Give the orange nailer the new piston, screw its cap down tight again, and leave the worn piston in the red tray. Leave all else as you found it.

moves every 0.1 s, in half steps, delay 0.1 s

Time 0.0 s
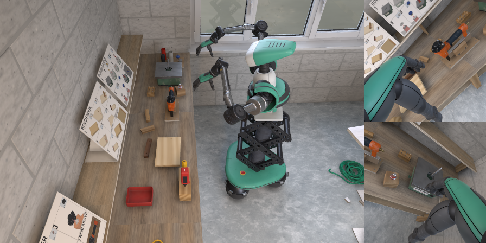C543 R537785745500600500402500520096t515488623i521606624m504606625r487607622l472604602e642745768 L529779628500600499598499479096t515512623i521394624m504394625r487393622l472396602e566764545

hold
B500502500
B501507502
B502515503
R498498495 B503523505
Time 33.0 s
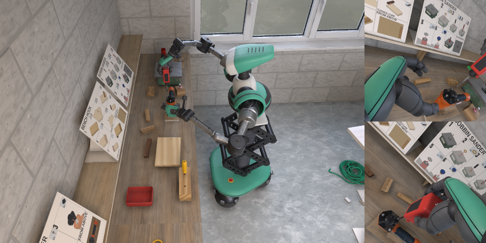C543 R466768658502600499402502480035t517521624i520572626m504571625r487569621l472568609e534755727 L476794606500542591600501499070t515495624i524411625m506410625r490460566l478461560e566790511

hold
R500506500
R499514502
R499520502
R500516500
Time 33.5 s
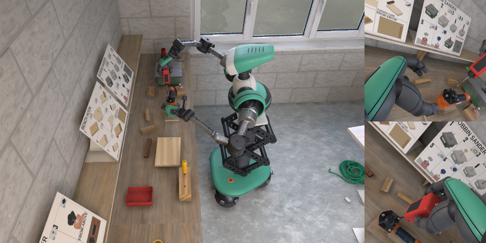C543 R465770658502600499402502480035t517521624i520572626m504571625r487569621l472568609e534756727 L476795606500542591600501499070t515495624i524411625m506410625r490460566l478461560e566790511

R500510500
hold
R502498501
hold
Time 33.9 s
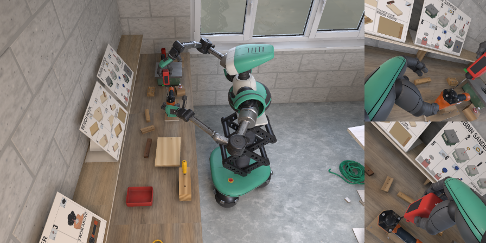C543 R465772658502600499402502480035t517521624i520572626m504571625r487569621l472568609e534757728 L476795606500542591600501499070t515495624i524411625m506410625r490460566l478461560e566790511

hold
R503500499
R503502499
R503504499
R501506498
R501510498
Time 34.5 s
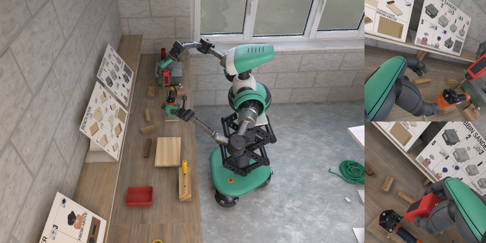C543 R465773658502600499402502480035t517521624i520572626m504571625r487569621l472568609e534757728 L476795606500542591600501499070t515495624i524411625m506410625r490460566l478461560e566790511

R502512501
R502516501
R502522501
R499522502
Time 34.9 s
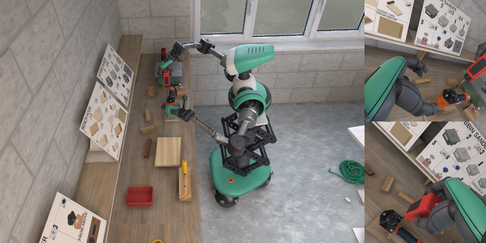C543 R466774658501600499402501480035t517521624i520572626m504571625r487569621l472568609e535758729 L476794606500542591600501499070t515495624i524411625m506410625r490460566l478461560e566790511

hold
R496522503
hold
hold
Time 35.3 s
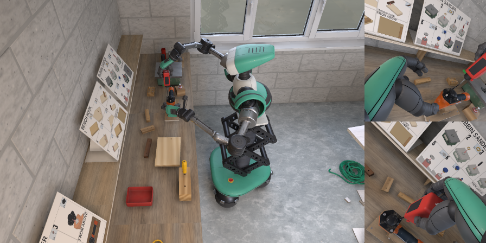C543 R466774658501600498402500480035t517521624i520572625m504571625r487568621l472568609e535758729 L476794606500542591600501499070t515495624i524411625m506410625r490460566l478461560e566790511

hold
hold
hold
hold
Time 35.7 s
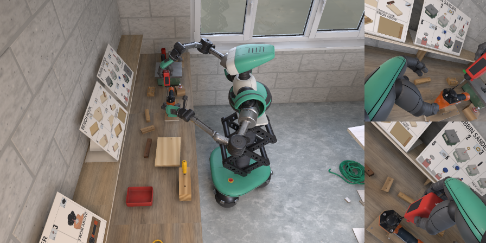C543 R466774658501600498402500480035t517521624i520572625m504571625r487568621l472568609e535758729 L476794606500542591600501499070t515495624i524411625m506410625r490460566l478461560e566790511

hold
hold
hold
hold
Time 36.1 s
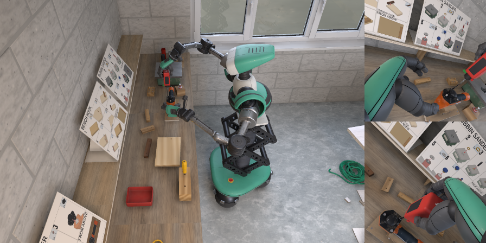C543 R466774658500600498402500480035t517521624i520572625m504571625r487568621l472568609e535758729 L476794606500542591600501499070t515495624i524411625m506410625r490460566l478461560e566790511

hold
hold
hold
hold
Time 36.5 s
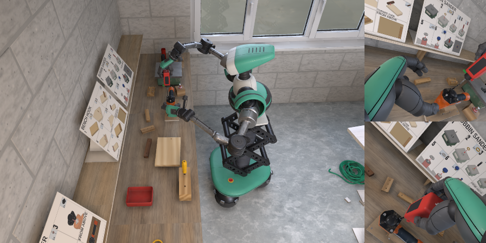C543 R466773658500600498402500480035t517521624i520572625m504571625r487568621l472568609e535758729 L476794606500542591600501499070t515495624i524411625m506410625r490460566l478461560e566790511

hold
hold
hold
hold
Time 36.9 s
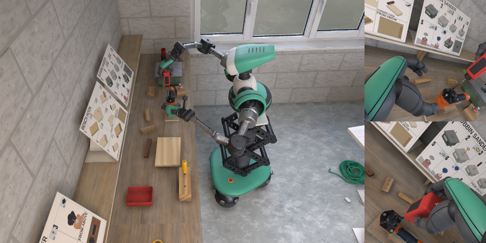C543 R466773658500600498402500480035t517521624i520572625m504571625r487568621l472568609e535758729 L476794606500542591600501499070t515495624i524411625m506410625r490460566l478461560e566790511

hold
hold
hold
hold
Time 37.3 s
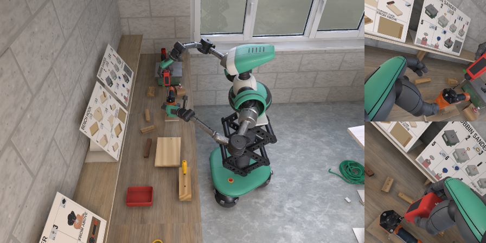C543 R466773658500600498402500480035t518521624i520572625m504571625r487568621l472568609e535758729 L476794606500542591600501499070t515495624i524411625m506410625r490460566l478461560e566790511

hold
hold
hold
hold
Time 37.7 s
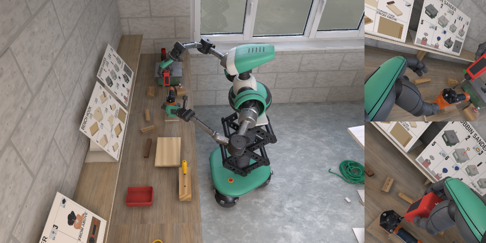C543 R466773658500600498402500480035t518521624i520572625m504571625r487568621l472568609e535758729 L476794606500542591600501499070t515495624i524411625m506410625r490460566l478461560e566790511

hold
hold
hold
hold
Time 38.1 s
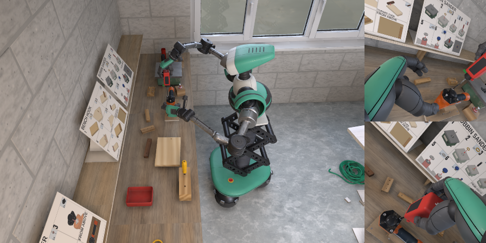C543 R466773658500600498402500480035t518521624i520572625m504571625r487568621l472568609e535758729 L476794606500542591600501499070t515495624i524411625m506410625r490460566l478461560e566790511

hold
hold
hold
hold
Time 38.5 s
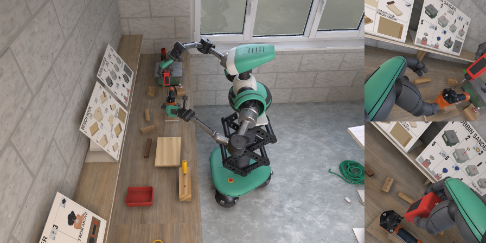C543 R466773658500600498402500480035t518521624i520572625m504571625r487568621l472568609e535758729 L476794606500542591600501499070t515495624i524411625m506410625r490460566l478461560e566790511

hold
hold
hold
hold
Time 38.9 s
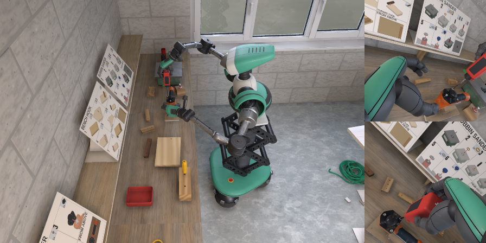C543 R466773658500600498402500480035t518521624i520572625m504571625r487568621l472568609e535758729 L476794606500542591600501499070t515495624i524411625m506410625r490460566l478461560e566790511

R496520503
R496510503
R496498503e500492496
R497482501e503484495
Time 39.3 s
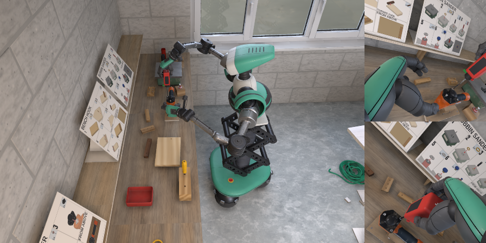C543 R466773658501600499402501480035t517521624i520572626m504571625r487568621l472568609e535757728 L476794606500542591600501499070t515495624i524411625m506410625r490460566l478461560e566790511

R500462500
R507444499
R527458501
R545476502
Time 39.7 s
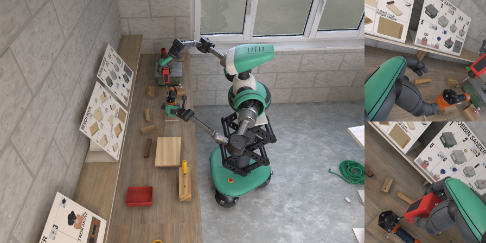C543 R466767658502600499402502480035t517521624i520572626m504571625r487569621l472568609e535754727 L476794606500542591600501499070t515495624i524411625m506410625r490460566l478461560e566790511

R554494502
R551504503
R533514502499500497500
R516516500
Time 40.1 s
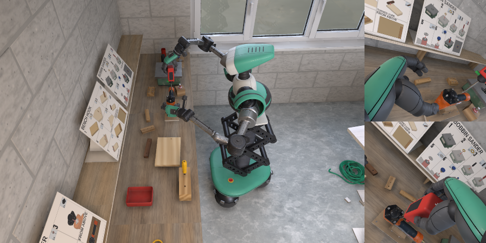C543 R475765659502600499402501480035t517521624i520572626m504571625r487569621l472568609e537754730 L476794606500542591600501499070t515495624i524411625m506410625r490460566l478461560e567790511

R504512497
hold
hold
hold
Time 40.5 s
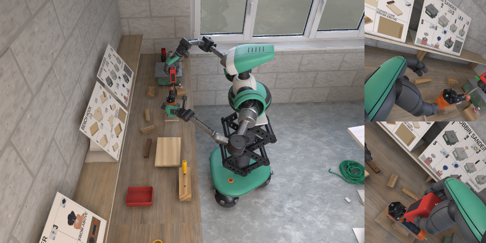C543 R477768658503600499402502480035t517521624i520572626m504571625r487569621l472568609e538755732 L476795606500542591600501499070t515495624i524411625m506410625r490460566l478461560e567790511

R501506503500498500500
R501516503
R499522502e506506510
R499518502
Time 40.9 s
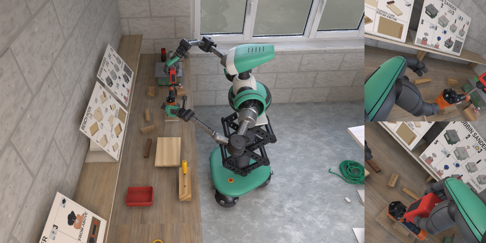C543 R477770659503600499402503479035t517521624i520572626m504571625r487569621l472568609e538756732 L476795606500542591600501499070t515495624i524411625m506410625r490460566l478461560e567790511

R500510500
hold
hold
hold
hold
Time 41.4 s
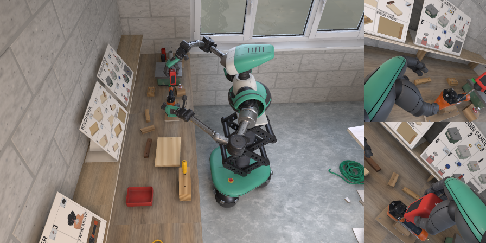C543 R477772659503600499402502479035t517521624i520572626m504571625r487569621l472568609e539756733 L476795606500542591600501499070t515495624i524411625m506410625r490460566l478461560e566790511

R501502498
R501504498
R500508500
R502508501499500502500
R502512501
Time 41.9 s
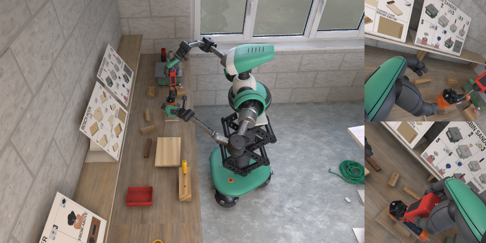C543 R477774659503600498402502479035t517521624i520572626m504571625r487569621l472568609e539757734 L476795606500542591600501499070t515495624i524411625m506410625r490460566l478461560e566790511

R502516501
R500520500
R499522502
hold
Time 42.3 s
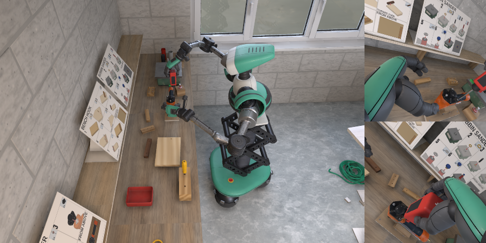C543 R477774658501600498402501479035t518521624i520572626m504571625r487568621l472568609e539758734 L476794606500542591600501499070t515495624i524411625m506410625r490460566l478461560e566790511

hold
hold
R497522501
hold
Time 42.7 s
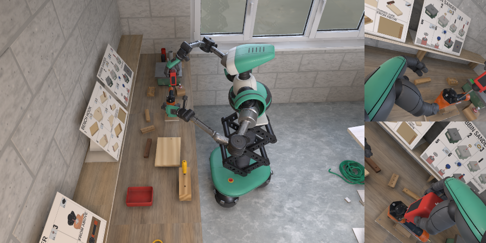C543 R477774659501600498402500479035t518521624i520572626m504571625r487568621l472568609e539758734 L476794606500542591600501499070t515495624i524411625m506410625r490460566l478461560e566790511

hold
hold
hold
hold
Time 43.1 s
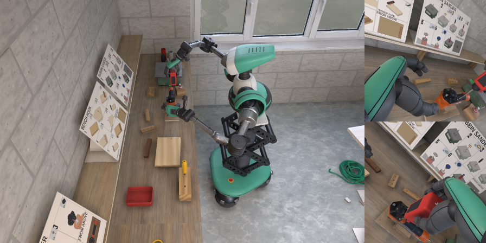C543 R477774658501600498402500479035t518521624i520572626m504571625r487568621l472568609e539758734 L476794606500542591600501499070t515495624i524411625m506410625r490460566l478461560e566790511

hold
hold
R496524503
hold
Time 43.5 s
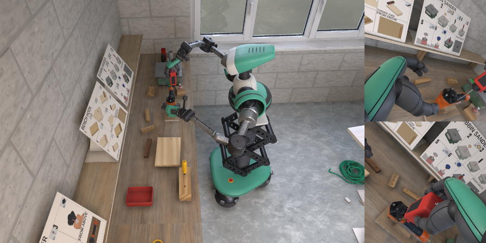C543 R477774658501600497402500479035t518521624i520572626m504571625r487568621l472568609e539758734 L476794606500542591600501499070t515495624i524411625m506410625r490460566l478461560e566790511

hold
hold
hold
hold
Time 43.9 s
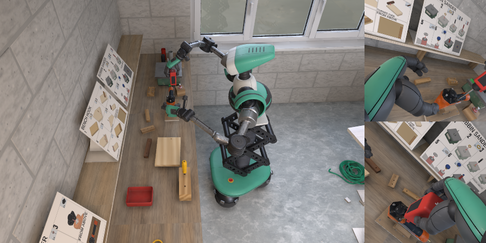C543 R477774658501600497402500479035t518521624i520572626m504571625r487568621l472568609e539758734 L476794606500542591600501499070t515495624i524411625m506410625r490460566l478461560e566790511

hold
hold
hold
hold
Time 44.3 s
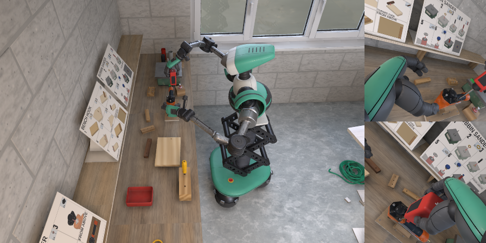C543 R477773658501600497402500479035t518521624i520572625m504571625r487568621l472568609e539757734 L476794606500542591600501499070t515495624i524411625m506410625r490460566l478461560e566790511

hold
hold
hold
hold
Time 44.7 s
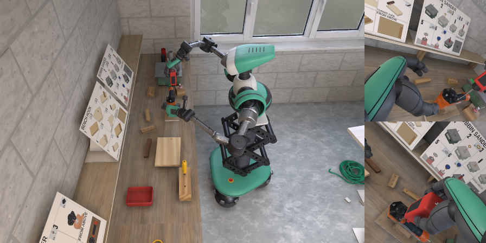C543 R477773658501600497402500479035t518521624i520572626m504571625r487568621l472568609e539757734 L476794606500542591600501499070t515495624i524411625m506410625r490460566l478461560e566790511

hold
hold
hold
hold
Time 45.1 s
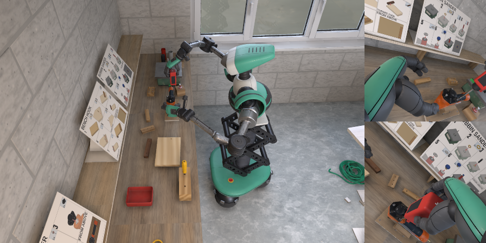C543 R477773658501600497402500479035t518521624i520572626m504571625r487568621l472568609e539757734 L476794606500542591600501499070t515495624i524411625m506410625r490460566l478461560e566790511

hold
hold
hold
hold
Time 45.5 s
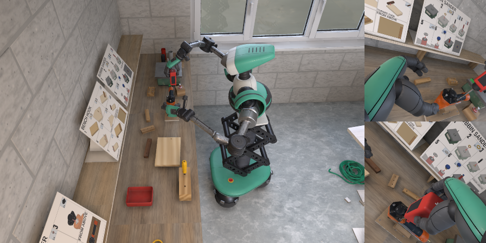C543 R477773658501600497402500479035t518521624i520572626m504571625r487568621l472568609e539757734 L476794606500542591600501499070t515495624i524411625m506410625r490460566l478461560e566790511

hold
hold
hold
hold
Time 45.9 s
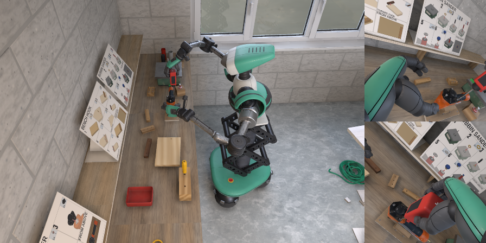C543 R477773658501600497402500479035t518521624i520572626m504571625r487568621l472568609e539757734 L476794606500542591600501499070t515495624i524411625m506410625r490460566l478461560e566790511

hold
R496520503 Lt500498500i500503500m500502500
R496514503 Lt500492500i500508500m500507500
R496504503 Lt500493500i500507500m500508500
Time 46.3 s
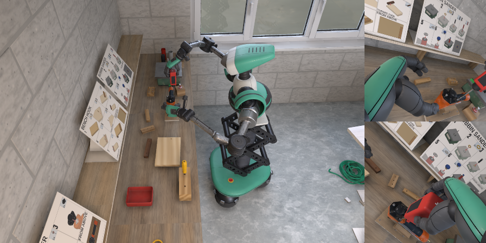C543 R477773658501600498402500479035t518521624i520572626m504571625r487568621l472568609e539757734 L476794606500542591600501499069t515495624i524411625m506411625r490460566l478461560e566790511

R498494504 Lt500492500m500504500r500500499l501500499
R499482502 Lt499499500i500502500m500501500r500500501l501500500
R500468500 Lt499496500i500504500m500505500r500500501
R502456501 Lt500492499i499505500r500500499l500500499
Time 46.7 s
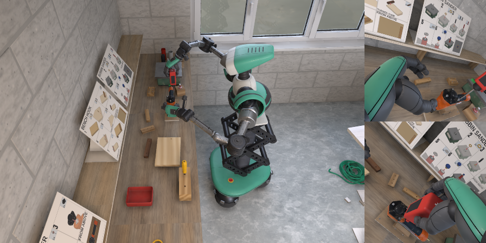C543 R477772659503600498402502479035t518521624i520572626m504571625r487568621l472568609e538757733 L475795606500542591600501499054t515487624i524418625m506417625r490460566l479461559e566790511

R505452507 L502500501498500499500t500499500i500502500m500501500r500500499l500501500
R506456526e513482505 L500498512489498499500t500497500i500502500m500502500
R509462546 L499494527479498497500t500502500i501500500m500501500r500500501l500500501
R510466565 L499490540470496497500t500501500
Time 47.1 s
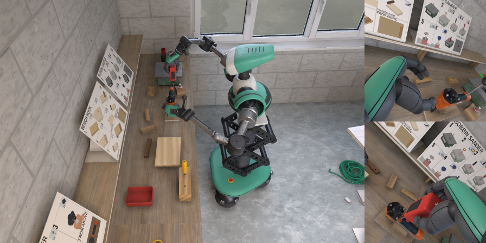C543 R477764660502600498402502479035t518521624i520572626m504571625r487568621l472568609e539754732 L476795607500544590600500500047t515484624i524422625m506421625r490460565l479461559e566789511

R513468573500502500500 L497488546463494496500
R513476576500508500500 L497488548461494497500i499500500
R513482576502512501500 L495488547459494496500
R515488577502516501500 L495488547459494496500
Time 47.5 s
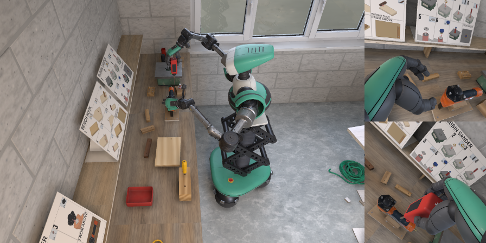C543 R480758674502600498402502481035t518521624i520572626m504571625r487568621l472568609e545754739 L475793615499564577600498503047t515484624i524422625m506422625r490460566l479461560e555786516

R514494578503518499500e536510533 L498488549460494499500
R516498579501518498500e541508534 L498490549460494499500
R516498579502518501500 L497490551461496497500
R517498578502520501500 L497490551459496496500
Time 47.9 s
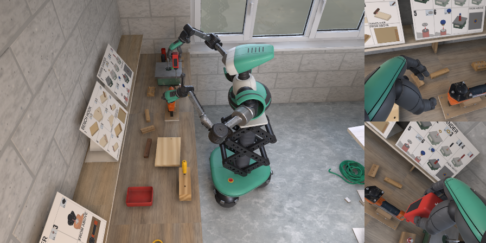C543 R482757690502600498400502492035t518521624i520572626m504571625r487568621l472568609e552756745 L474792623497583556600498507047t515484624i523422625m506422625r490460566l479461560e541780528

R515500577502520501500 L497492551459496496500e449444581
R514498578502518501500 L498494549461494497500
R514498578502518501500 L498496549461494497500
R514496578502520501500 L499498547460494499500
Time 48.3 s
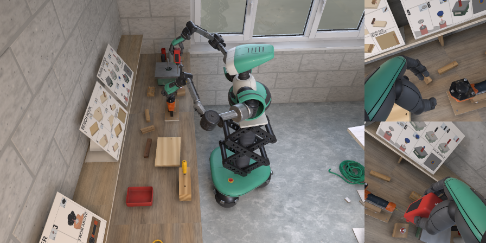C543 R485757705501600499400501506035t518521624i520572626m504571625r487568621l472568609e559760751 L473791632499595531599498511047t515484624i523422625m506422625r490460566l479461560e531769544

R517498578500520500500 L499502547461496497500
R515498577502518501500t502541484r501495499 L499506547467496498500
R514498571502516501500 L497512551478498499500
R512498561503514499500 L497526560488498500500
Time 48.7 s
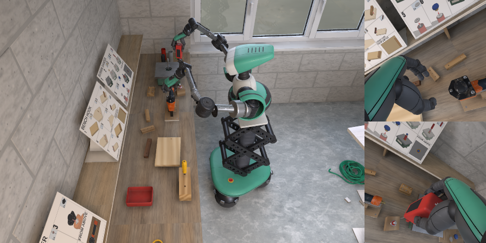C543 R488757721500600499402500519035t518521624i520572626m504571625r487568621l472568609e565764755 L473791640500600505599499515047t515484624i523422625m506422625r490460566l479461560e525762562

R511498547501512498500 L497538564
R508498532502510501500 L499536556500500500500
R505498521 L499526536
L500514516e500500513
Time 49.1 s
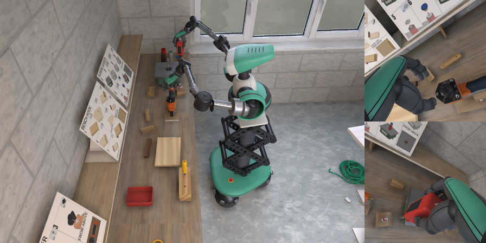C543 R490758732500600499404500527035t518521624i520572626m504571625r487568621l472568609e569766756 L472797652500600500599500516047t515484624i523422625m506422625r490460566l479461560e523763575

R502496501
hold
hold
hold
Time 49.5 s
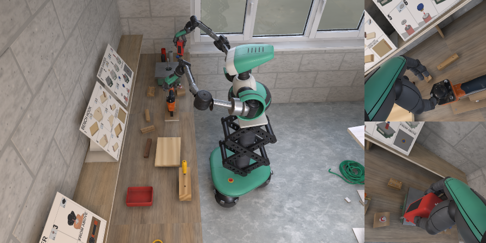C543 R490758733499600500404499528035t518521624i520572626m504571625r487568621l472568609e569766757 L472799654500600500599500516047t515484624i523422625m506422625r490460566l479461560e523763577

L500512500
L498528499
L497546496
L497556496
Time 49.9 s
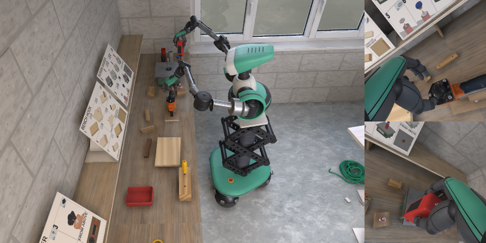C543 R490758733499600500404499528035t518521624i520572626m504571625r487568621l472568609e569766757 L471804654500600500599500516047t515484624i523422625m506422625r490460566l479461560e523766577

L497556496
L500550500
L501538498
L503528499
